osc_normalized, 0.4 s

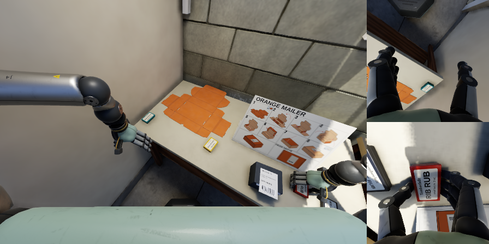R 253 -590 820, -1 -1 -100, 53 85 -1, 54, tips 0 -38 145, 23 34 147, 0 34 147, -23 34 147. L 394 231 983, -1 -1 -100, -2 100 -1, 126, tips 0 76 145, 23 -74 147, 0 -74 147, -23 -74 147. Base. Head 0 52. Camera 128 -1 1496, 62 0 -79, 0 -100 0

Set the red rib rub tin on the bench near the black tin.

[0.005, 0.000, 0.020, 0.000, 0.000, 0.000, -0.04, 0.000, -0.049, 0.001, 0.000, 0.048, 0.002, 0.000, 0.048, 0.002, 0.000, 0.047, 0.002, 0.000, 0.000, 0.000, 0.000, 0.000, 0.000, -1.00, 0.000, 0.000, 0.000, 0.000, 0.000, 0.000, 0.000, 0.000, 0.000, 0.000, 0.000, 0.000, 0.000, 0.000, 0.000, 0.000, 0.000]
